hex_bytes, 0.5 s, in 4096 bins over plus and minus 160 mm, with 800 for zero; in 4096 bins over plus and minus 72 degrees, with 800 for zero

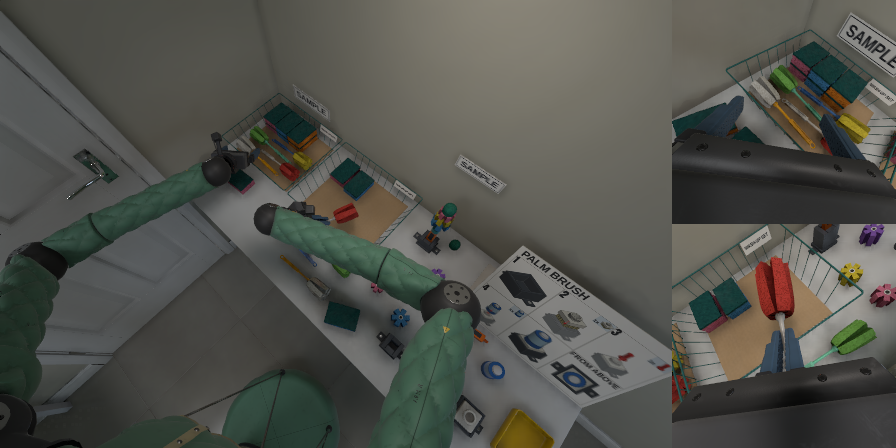R -61 903 412, 67 69 27, 37 0 -93, 6. L -363 890 690, 9 57 81, 99 0 -11, 107. Base. Camera 1040, -3 91 41, 100 3 0

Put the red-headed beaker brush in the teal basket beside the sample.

9187C897565680B988FFE800800800800800800080800800800
